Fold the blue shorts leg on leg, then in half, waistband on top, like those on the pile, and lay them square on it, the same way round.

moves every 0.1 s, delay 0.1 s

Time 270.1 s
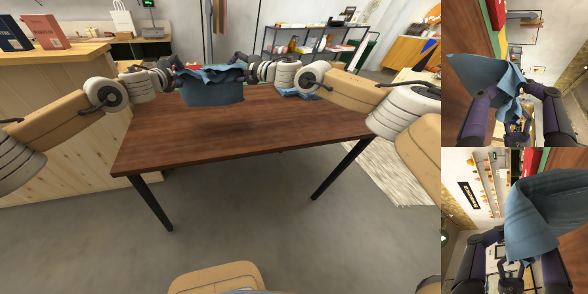C544 R510544406432512572503599486003t500488643i500508642e590538309 L466544396527513596497401514000t500510643i500493643e409544285

R516497504 L516497503
R515497503 L515498503
R515497503 L514498502501499500500
R513497502 L513498501
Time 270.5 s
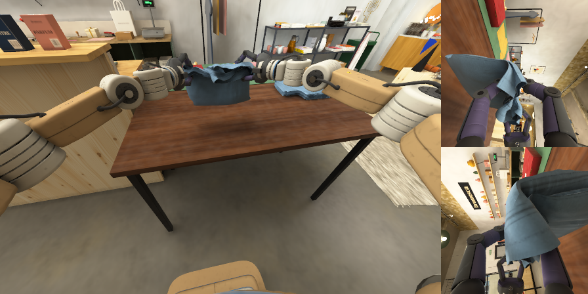C544 R518543409432512572503599486003t500488643i500508642e593538308 L473543399526513596497401514000t500510643i500493643e417542287

R507498500 L507498500
hold
R499498498
hold
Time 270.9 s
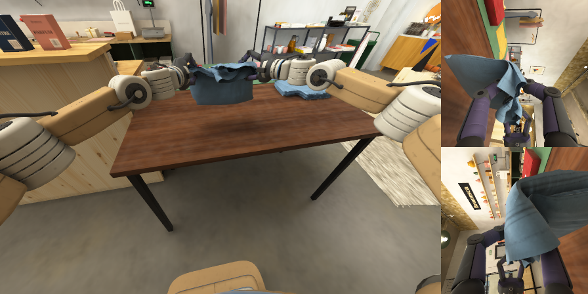C544 R520543410432512572503599486003t500488643i500508642e594538307 L476543400526512596497401513000t500510643i500493643e422542288

hold
hold
R499497497 L499498497
L498498496
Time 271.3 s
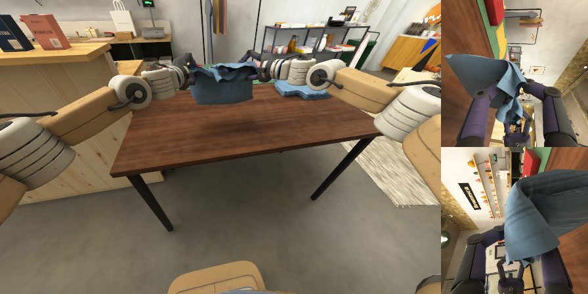C544 R520543410432512572503599486003t500488643i500508642e594538307 L476543400526512596497401513000t500510643i500493643e422542288

L497498496
hold
hold
hold
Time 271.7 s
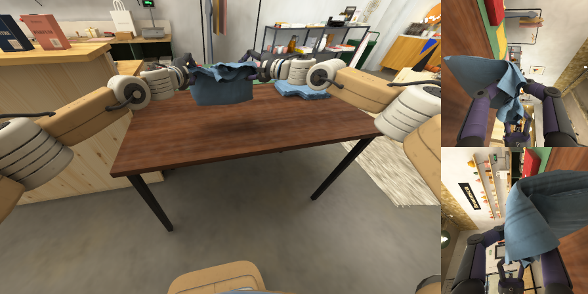C544 R520543410432512572503599486003t500488643i500508642e594537307 L476543399526512596497401513000t500510643i500493643e421542287

hold
hold
hold
hold
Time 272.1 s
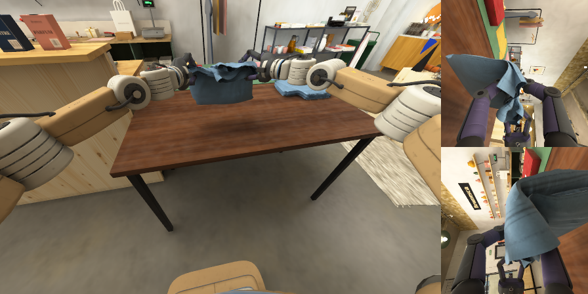C544 R520543410432512572503599486003t500488643i500508642e594537307 L476543399526512596497401513000t500510643i500493643e421542287

hold
hold
hold
hold
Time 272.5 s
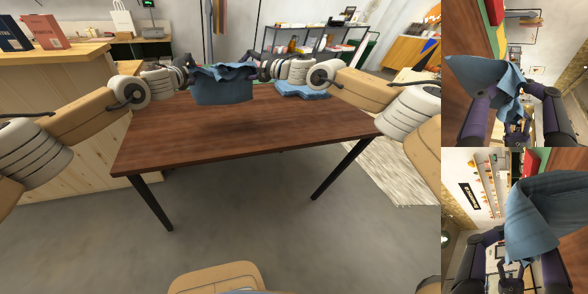C544 R520543410432512572503599486003t500488643i500508642e594537307 L476543399526512596497401513000t500510643i500493643e421542287

hold
hold
hold
hold
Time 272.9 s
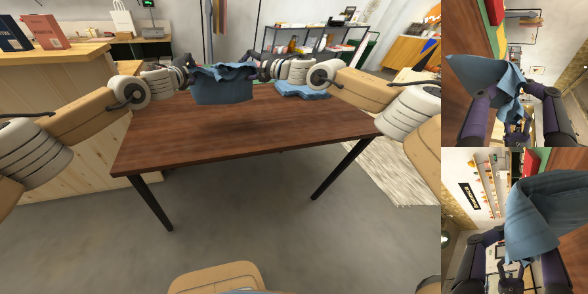C544 R520543410432512572503599486003t500488643i500508642e594537307 L476543399526512596497401513000t500510643i500493643e421542287

hold
hold
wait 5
B502497500
B505492500
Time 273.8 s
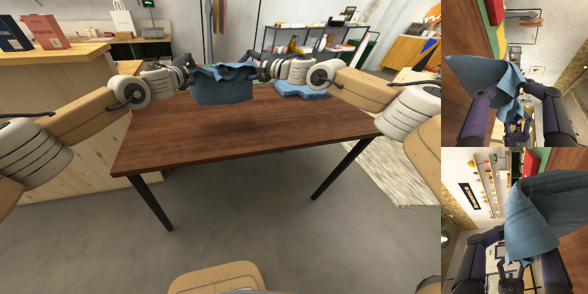C544 R520543410432512572503599486003t500488643i500508642e594537307 L476543399526512596497401513000t500510643i500493643e421542287

B509486500
B512481500
B515476500
B518472500
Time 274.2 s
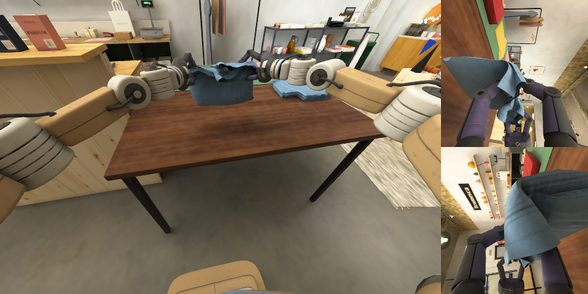C544 R521543410432512572503599486003t500488643i500508642e594538308 L476543399526512596497401513000t500510643i500493643e421542288

B522467500
B525463500
R500498499 B527458499
B529455499
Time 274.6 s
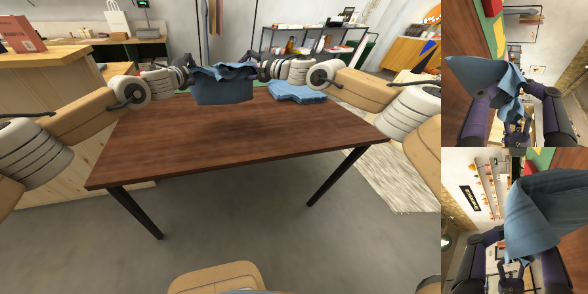C544 R520543410432512572503599486003t500488643i500508642e594538308 L476543399526512596497401513000t500510643i500493643e421542288

B531452500
B533449500
B535446500
B536445499
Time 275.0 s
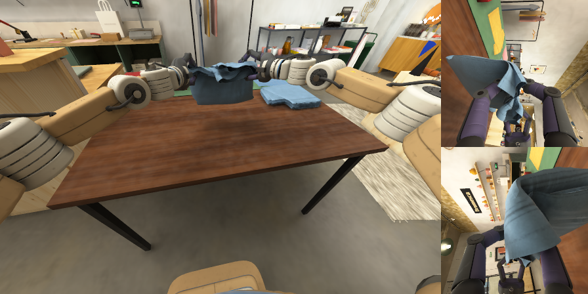C544 R520543410432512572503599486003t500488643i500508642e594537308 L476543399526512596497401513000t500510643i500493643e421542288

B538442499
B539440500
B539439500
B539439500
